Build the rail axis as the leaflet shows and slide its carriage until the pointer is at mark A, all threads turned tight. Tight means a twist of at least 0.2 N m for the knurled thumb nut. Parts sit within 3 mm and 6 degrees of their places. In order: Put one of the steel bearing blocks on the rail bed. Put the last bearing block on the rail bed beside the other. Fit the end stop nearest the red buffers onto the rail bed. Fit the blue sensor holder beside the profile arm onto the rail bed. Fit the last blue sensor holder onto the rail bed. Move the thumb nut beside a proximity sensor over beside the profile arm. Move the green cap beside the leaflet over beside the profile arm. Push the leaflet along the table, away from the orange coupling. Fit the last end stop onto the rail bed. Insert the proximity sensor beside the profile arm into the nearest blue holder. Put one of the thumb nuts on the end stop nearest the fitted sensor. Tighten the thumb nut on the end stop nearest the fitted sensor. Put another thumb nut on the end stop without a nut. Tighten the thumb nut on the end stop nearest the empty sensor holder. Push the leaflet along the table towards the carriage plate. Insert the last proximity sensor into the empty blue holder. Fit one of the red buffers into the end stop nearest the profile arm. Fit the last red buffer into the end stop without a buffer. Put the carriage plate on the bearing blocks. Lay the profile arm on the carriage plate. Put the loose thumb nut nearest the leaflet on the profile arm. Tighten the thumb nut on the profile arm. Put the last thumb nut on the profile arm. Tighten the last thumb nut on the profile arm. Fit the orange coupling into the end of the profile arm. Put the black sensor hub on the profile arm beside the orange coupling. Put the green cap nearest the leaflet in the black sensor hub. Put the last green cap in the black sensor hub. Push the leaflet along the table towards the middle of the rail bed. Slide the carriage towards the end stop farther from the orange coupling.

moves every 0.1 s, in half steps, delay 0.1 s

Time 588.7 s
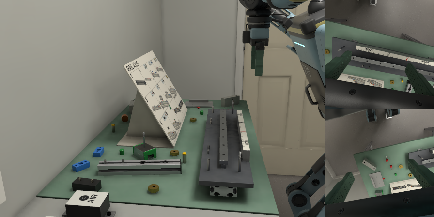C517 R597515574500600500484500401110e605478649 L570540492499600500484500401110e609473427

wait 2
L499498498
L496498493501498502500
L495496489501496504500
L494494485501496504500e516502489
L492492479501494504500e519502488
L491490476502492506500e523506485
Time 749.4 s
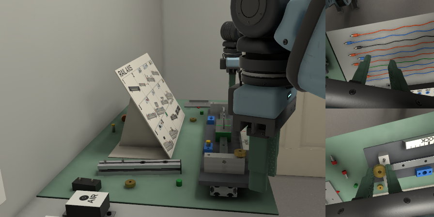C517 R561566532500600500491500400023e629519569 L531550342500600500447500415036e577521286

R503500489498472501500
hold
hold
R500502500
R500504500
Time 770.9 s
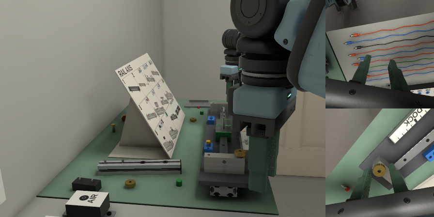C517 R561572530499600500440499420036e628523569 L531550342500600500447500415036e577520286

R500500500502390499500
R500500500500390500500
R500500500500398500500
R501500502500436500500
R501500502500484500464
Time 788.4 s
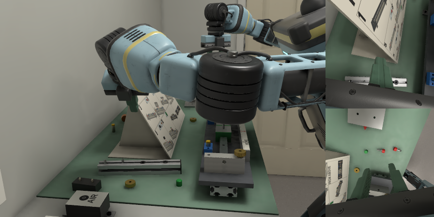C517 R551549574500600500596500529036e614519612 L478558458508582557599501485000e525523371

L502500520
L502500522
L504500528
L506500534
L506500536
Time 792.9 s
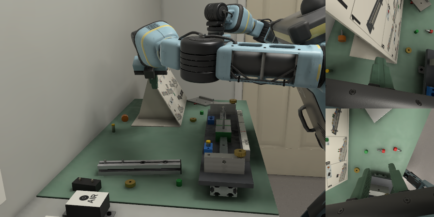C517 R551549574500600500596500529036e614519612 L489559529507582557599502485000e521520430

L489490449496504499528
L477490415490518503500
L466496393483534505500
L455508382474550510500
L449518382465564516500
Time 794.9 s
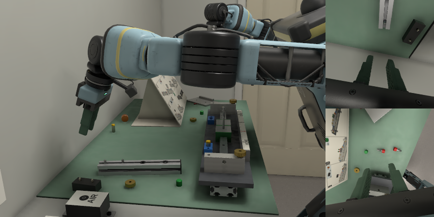C517 R551549574500600500596500529036e614519612 L446568444465594505482499402028e520515387

B500498500
B500494500
B501490500
B502486500
B502482500
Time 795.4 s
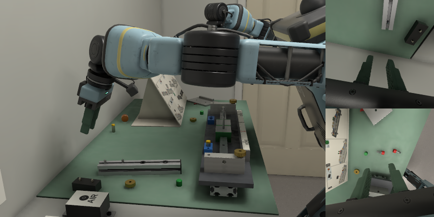C517 R552549577500600500596500529036e614519614 L447568446465594505483499402028e521515389

B502478500
B502475501
B502472501
B502469500
B503467500
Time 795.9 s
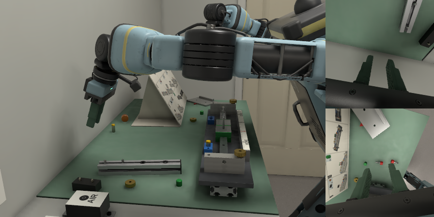C517 R552549590500600500596500529036e615519627 L448568459465594505483499401028e522515401

B504465500
B504464501
B503463501
L500500500 B503462500
B503461500
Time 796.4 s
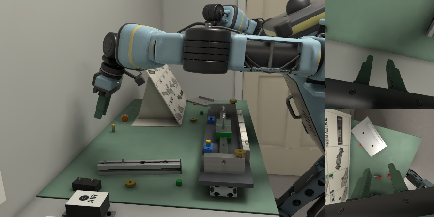C517 R554549609500600500596500529036e616519646 L449568479465594505483499401028e523515420

B503462500
B503463501
B504464501
B504465501
B503467500
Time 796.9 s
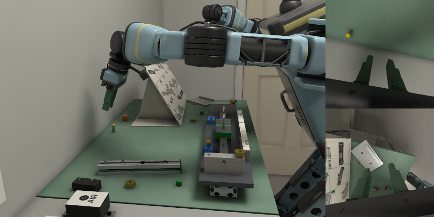C517 R555549629500600500596500530036e618519666 L451568499465594505483499401028e525515440

B502470500
B502473500
B502476500
B502480500
B502484500
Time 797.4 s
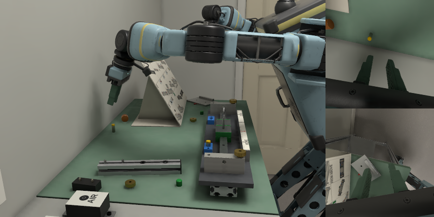C517 R556549645500600499596500530036e619519682 L452568514465594505483499401028e526515456

B501487500
B501491501
B500495501
hold
hold
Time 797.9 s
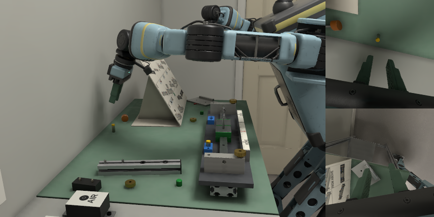C517 R557549650500600499595500530036e619519688 L453568519465594505483499401028e527515462

hold
hold
hold
L499526502
L499552504
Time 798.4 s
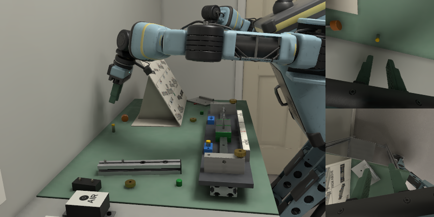C517 R557549649500600500595500530036e619519688 L453568519465593505483499401028e527515462

L500562506
L500552508
L500532506
L500512500
hold
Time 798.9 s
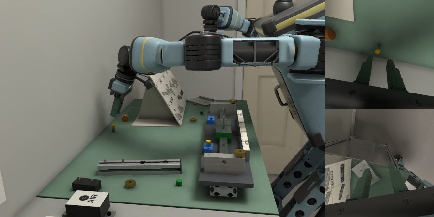C517 R557549649500600500595500530036e619519688 L452581520465594505483499401028e526521463

hold
L496516507
L491534513
L489544512
L487542506
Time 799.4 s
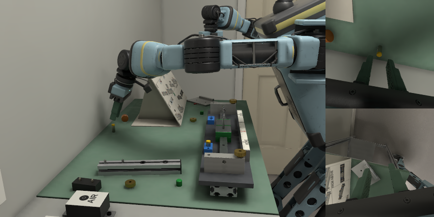C517 R557549649500600500595500530036e619519688 L451586521465594505483499401028e526523465

L488534501
L490526501
L494514502
hold
hold
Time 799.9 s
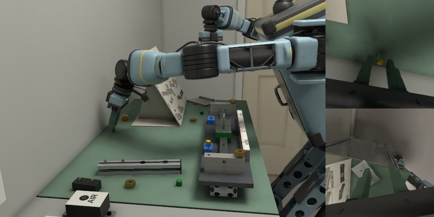C517 R557549649500600500595500530036e619519688 L449593522465594505483499401028e525528469

L499500498502500499472
hold
L500500500500500500500
hold
hold
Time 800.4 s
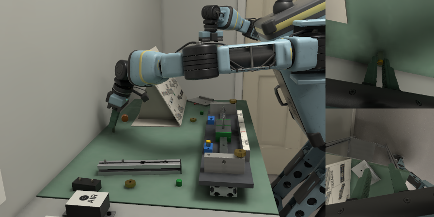C517 R557549649500600500595500530036e619519688 L449593522465594505483499401011e525528469

hold
L516480497
L534458494
L555432488
L571416485
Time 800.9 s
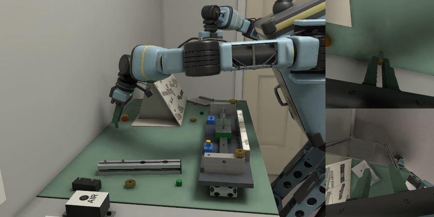C517 R557549649500600500595500530036e619519688 L454587521465593505483499401011e526525465

L579404485499496498500
L581404485499490498500
L583404486498478499500e522440462
L585404485498464499500e520436475
L587406485499446498500e519436492
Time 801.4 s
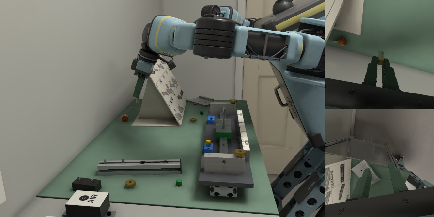C517 R557549649500600499595500530036e619519688 L475561517464593501495499400011e531511450

L587406485501428498500
L591414484499414496500
L594420485499406498500e514436525
L598452486499400498500e522424527
L602486485499398498500e521438523
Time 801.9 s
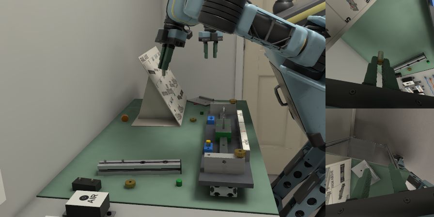C517 R557549649500600500595500530036e619519688 L499539514473594479563501422011e536494451

L600528485498400499500e508472514
L596560486499404498500e496502507
L595582489499408498500e492514500
L593592489499410498500e491522497
L580596487499426498500
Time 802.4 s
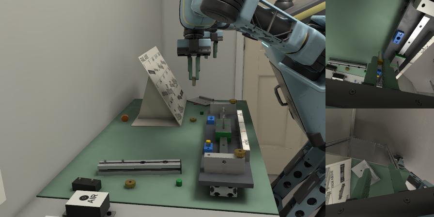C517 R557549649500600500595500530036e619519688 L526552510500594466600501501011e538488454

L563598481501444498500
L538584480502468499500
L518562482500488500500
L507532490
hold
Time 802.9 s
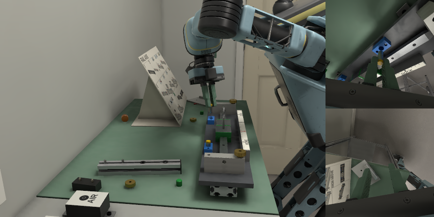C517 R557549649500600500595500530036e619519688 L538573506512594468594499535011e535497450

hold
hold
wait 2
L498500501
hold
hold
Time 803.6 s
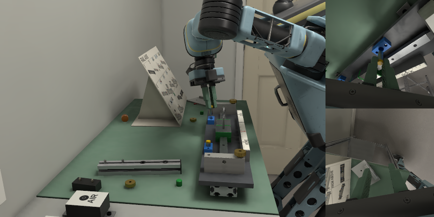C517 R557549649500600500595500530036e619519688 L538573506512594468594500535011e535498450

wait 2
L500504500
L499506498
L499506498
L500506500
L500508500
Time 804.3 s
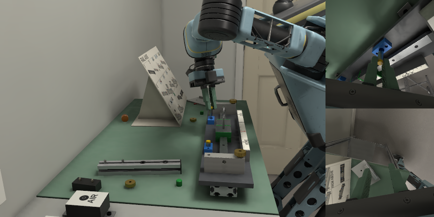C517 R557549649500600500595500530036e619519688 L538574506512594468594500535011e535498450

L500510500
L500512500e499498502
L500512500
L500510500
L498512501
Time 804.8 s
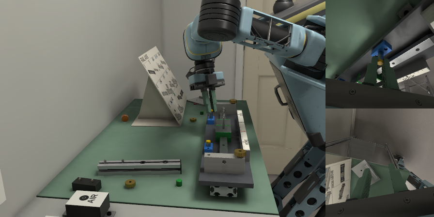C517 R557549649500600500595500530036e619519688 L538577505512594468594499535011e534499451

L498510501
L498510501
L498512501
L499510502
hold
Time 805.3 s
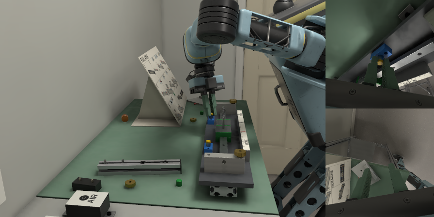C517 R557549649500600500595500530036e619519688 L538580505512594468594500535011e533501451

hold
L498500501502500501500
hold
hold
L498500501500500500511
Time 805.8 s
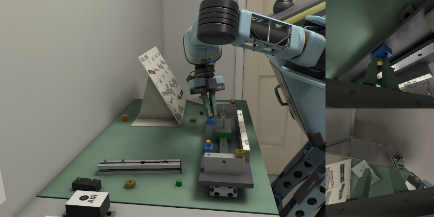C517 R557549649500600500595500530036e619519688 L538581505512594469594499535011e533501451

hold
hold
hold
L502490499
L502470501
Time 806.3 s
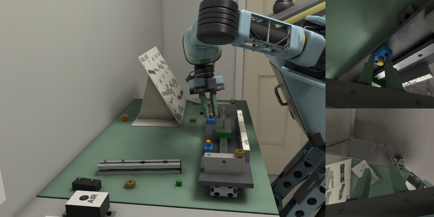C517 R557549649500600500595500530036e619519688 L538580506512594469594499535022e533501451

L503462512502510501510
L507468531504530501500
L513476557507552502500
L519478584513576500500e486482573
L524478603516592499500e486484579
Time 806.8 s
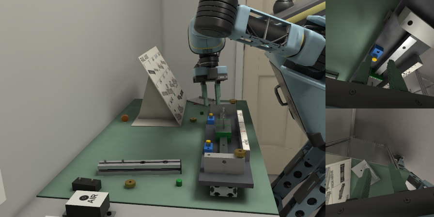C517 R557549649500600500595500530036e619519688 L540572515502596471600500507032e533497455

L528478609516596497500e488488581
L529486604515590494500e488502572
L525502593512582492500e488516564
L525522591512580490500e485532563
L529542598511588486500e486544573
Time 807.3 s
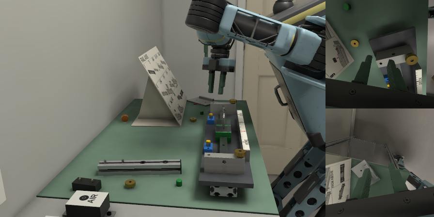C517 R557549649500600500595500530036e619519688 L547569542489599489572500430032e529496476

L533556605508594485500
L533558605506594486500
L531550591504584486500
L524538568503564489500
L514524542502540493500
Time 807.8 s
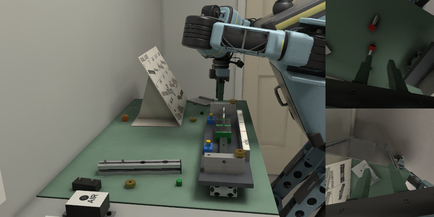C517 R557549650500600500595500530036e619519688 L555583568497600500498500400032e527510497

L505510517
hold
L500500500500500500500
hold
hold
L499518498
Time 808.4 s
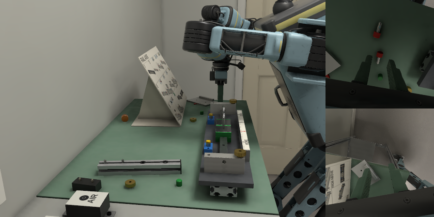C517 R557549649500600500595500530036e619519688 L556585572499600501486501401032e528514502

L499538498500502500500e499516502
L500546500e499520504
L500544500e499522504
L500538500e499520504
L500528500
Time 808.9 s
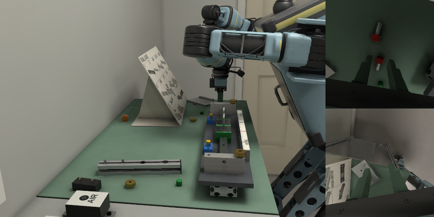C517 R557549649500600500595500530036e619519688 L556594572499600501485500401032e527518503

L500514500
hold
hold
L500500500502500499468
hold
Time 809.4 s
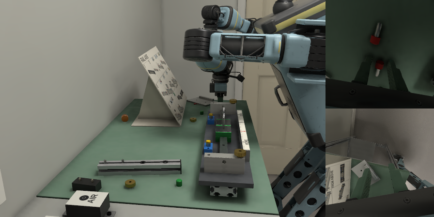C517 R557549649500600500595500530036e619519688 L556598572499600501485500401032e527520504

L500500500500500500500
hold
hold
hold
L499474498
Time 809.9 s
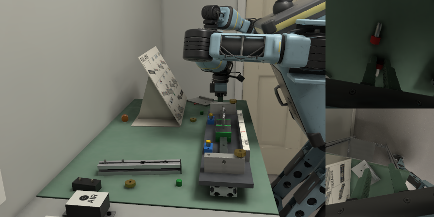C517 R557549649500600500595500530036e619519688 L556598572499600501485501401014e527520503

L496446495500496500500
L487420479500486500500
L479406456499474498500
L465416429500456500500
L454438407498442501500e498452394
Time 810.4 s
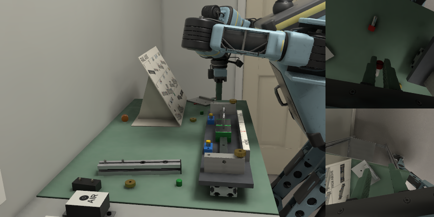C517 R557549650500600499595500530036e619519688 L553579565500600502499502400014e526511496

L448458394498432499500e504462378
L444470389498428499500
L444476387498428501500
L444474387500428500500
L444474389500428500500e542488381
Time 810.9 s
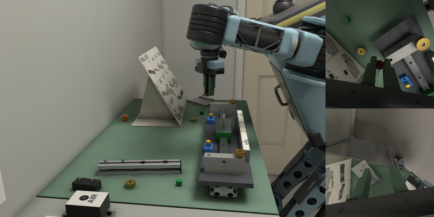C517 R557549649500600499595500530036e619519688 L538569536499600501560501420014e529503464

L444474389498428499500
L445474391498430499500
L447476397500434500500
L457482419500448500500
L472488446498464501500
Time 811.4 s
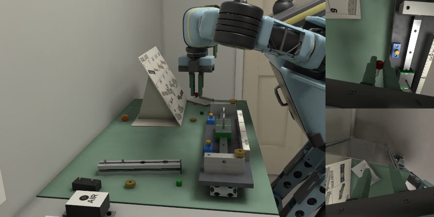C517 R557549649500600499595500530036e619519688 L524562507500600502596501472014e542503434

L486494473498482501500
L496498493498494501500e505492496
hold
hold
L500500500
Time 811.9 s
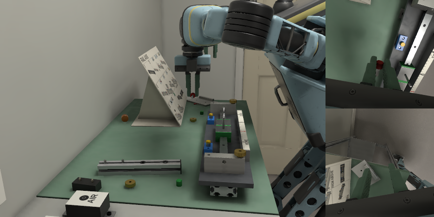C517 R557549649500600500595500530036e619519688 L522561502500600500599500484014e546503429

hold
B500501500
B498504500
B497509500
B495514500
B493518500
B492522500
